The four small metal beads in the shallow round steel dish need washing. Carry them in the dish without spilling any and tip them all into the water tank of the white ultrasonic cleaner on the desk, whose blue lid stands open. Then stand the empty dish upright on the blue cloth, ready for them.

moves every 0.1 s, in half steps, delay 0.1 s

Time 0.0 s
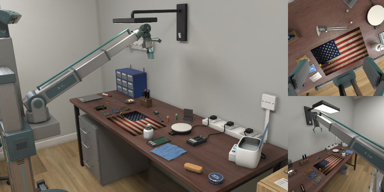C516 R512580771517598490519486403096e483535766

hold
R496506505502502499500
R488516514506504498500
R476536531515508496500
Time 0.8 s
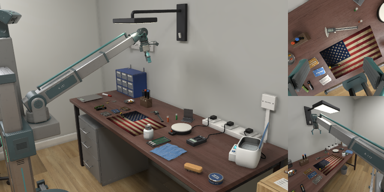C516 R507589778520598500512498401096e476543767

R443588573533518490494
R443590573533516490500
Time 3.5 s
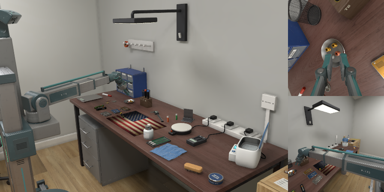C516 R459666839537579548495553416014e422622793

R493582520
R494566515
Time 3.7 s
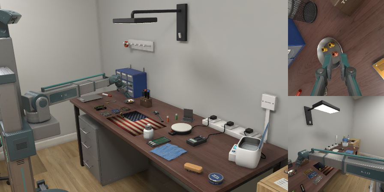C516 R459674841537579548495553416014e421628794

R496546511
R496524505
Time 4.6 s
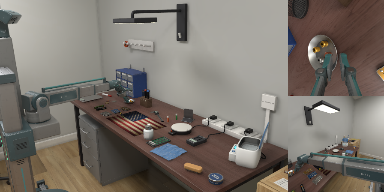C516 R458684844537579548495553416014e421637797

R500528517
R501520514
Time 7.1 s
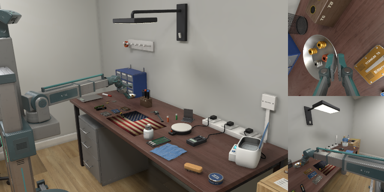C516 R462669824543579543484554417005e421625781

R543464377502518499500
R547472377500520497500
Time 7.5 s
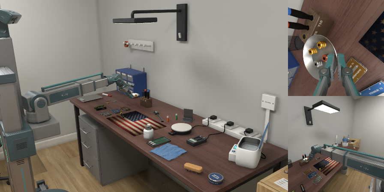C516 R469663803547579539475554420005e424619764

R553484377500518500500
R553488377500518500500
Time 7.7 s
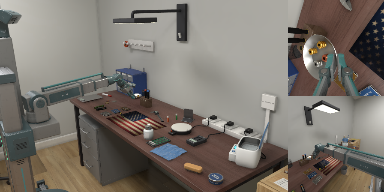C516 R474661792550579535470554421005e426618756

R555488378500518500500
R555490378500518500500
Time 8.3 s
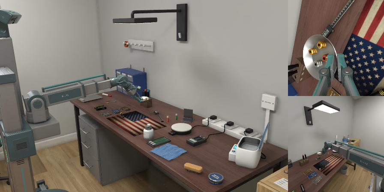C516 R488659760554579527458554427005e435616733

R555492378500518500500
R555492378500518500500
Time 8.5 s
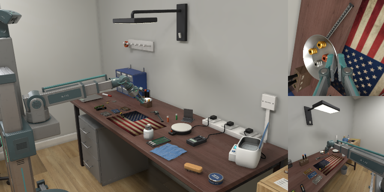C516 R493658749556579524454554429005e439615725

R557492379499518498500
R555492378499518498500
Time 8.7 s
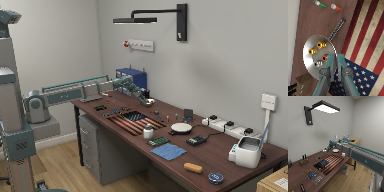C516 R498657738557580521450554432005e443614718

R555492378499518498500
R555492378500518500500
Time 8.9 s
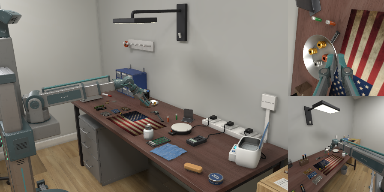C516 R503657727558579518447553434005e446614710

R555490378500518500500
R555490378500518500500
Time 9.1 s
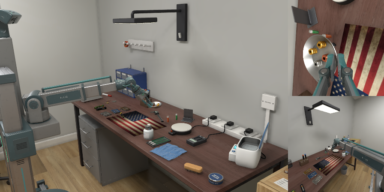C516 R509656714559580514443553438005e453613699

R555490378499518498500
R555492378500518497500
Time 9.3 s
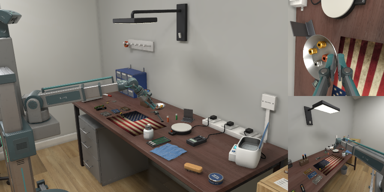C516 R513655706559580512440553440005e455613695

R555492378500518497500
R555492378500518500500
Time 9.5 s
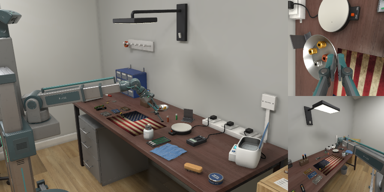C516 R518655695560579508437554444005e459612688

R555492378500518500500
R555492378500518500500
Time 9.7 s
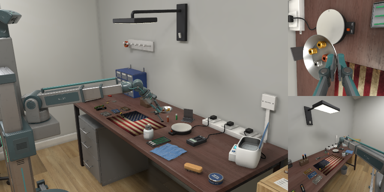C516 R523654684561579505434554447005e463612680

R555492378499518498500
R555490378499518498500
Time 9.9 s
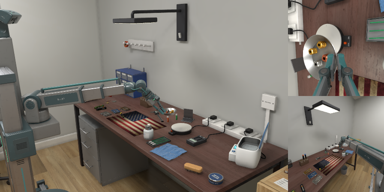C516 R528653674561580502431554451005e468611672

R555490378500518500500
R555490378500518500500
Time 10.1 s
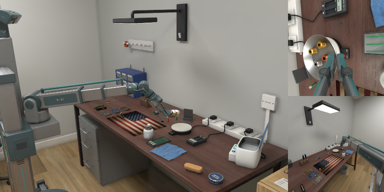C516 R533653663561579499429554454005e473610665

R555492378500518500500
R555492378499518498500
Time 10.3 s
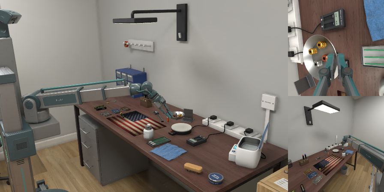C516 R537652652560580496426554458005e478609657

R555492378499518498500
R553492382499518498500
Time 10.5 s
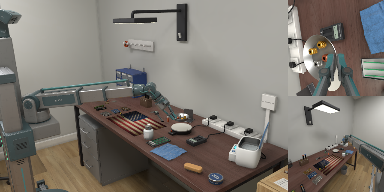C516 R544651639560580492424554463005e486609645

R550492387500516500500
R540494410500514500500
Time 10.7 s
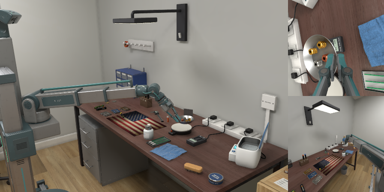C516 R548651628560579488422554467005e491608638

R529494435
R515496466499506498500
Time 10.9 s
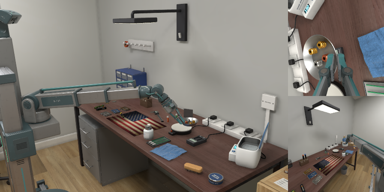C516 R551650622559580487421553470005e493608635

hold
R500498497
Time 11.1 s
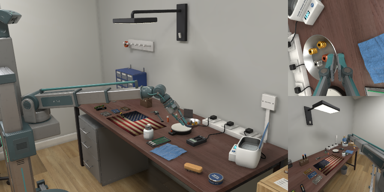C516 R553650617559580485420553472005e496607632

hold
hold
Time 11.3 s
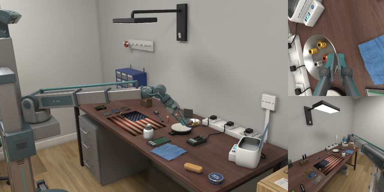C516 R553650617559579485420554472005e496607632

B500497500
B500487500
B500473500
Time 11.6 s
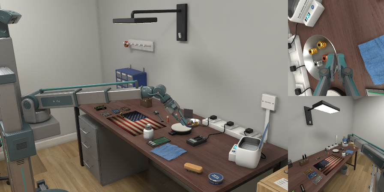C516 R553650617559579484420554472005e496607631

B500459500
B500448499
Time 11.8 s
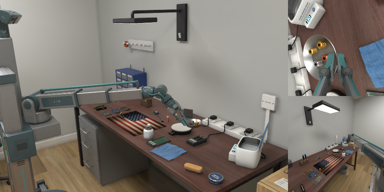C516 R557650611559579484420554472005e501607624

B500441499
B500437499
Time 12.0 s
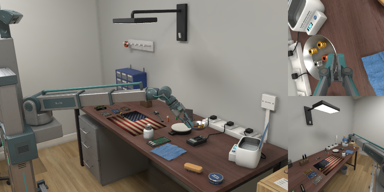C516 R562650604559579484420554472005e504607619

B500437500
B500441500
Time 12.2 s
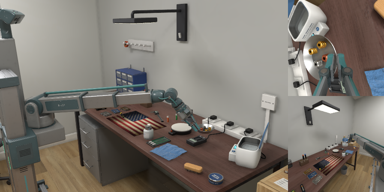C516 R571650590559579484420554472005e515607601

B500448499
B500458499
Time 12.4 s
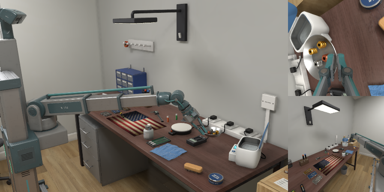C516 R576650581559579485420553472005e518607596

B500470500
B500485500
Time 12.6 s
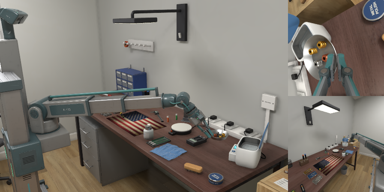C516 R581650573559579485420553472005e524607588

hold
hold
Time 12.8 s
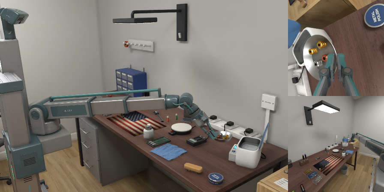C516 R584650569559580485420553472005e526607584

hold
hold
